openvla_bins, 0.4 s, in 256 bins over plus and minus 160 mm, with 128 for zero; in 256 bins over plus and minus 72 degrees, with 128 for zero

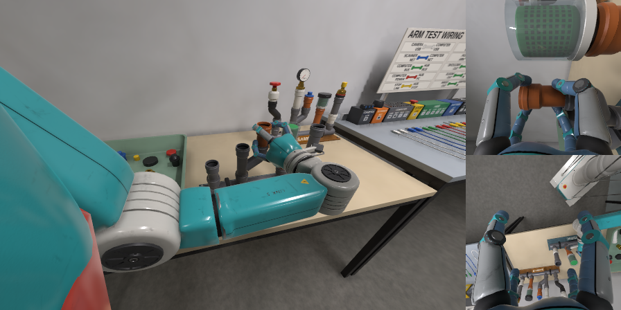R 352 -136 83, 0 84 55, -73 -37 57, 126, tips 0 -73 123, 72 0 123, 0 72 123, -72 0 123. L 84 -54 430, -38 -52 77, 65 44 62, 47, tips 0 27 122, 33 0 122, 0 -34 122, -27 0 122. Base. Head 43 33. Camera 397, 0 -84 -55

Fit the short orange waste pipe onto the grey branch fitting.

128 128 128 128 128 128 255 128 128 128 128 128 128 128 128 128 128 128 128 128 128 128 128 128 128 140 128 149 132 152 128 133 128 103 134 102 128 134 128 128 128 128 128
